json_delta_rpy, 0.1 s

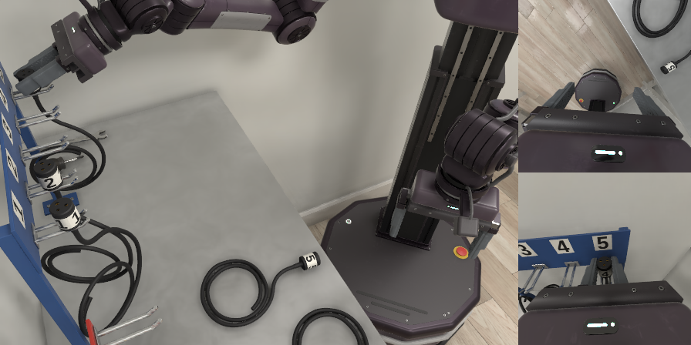R 507 -682 319, 65 -66 -38, -71 -71 0, 25. L 442 -34 131, 0 0 -100, 0 -100 0, 110. Camera 929 -152 728, -64 -23 -73, -34 94 0

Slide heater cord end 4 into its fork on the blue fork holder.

{"right": {"position": {"x": -1.5, "y": 1.4, "z": 2.9}, "grip": 0.00}}
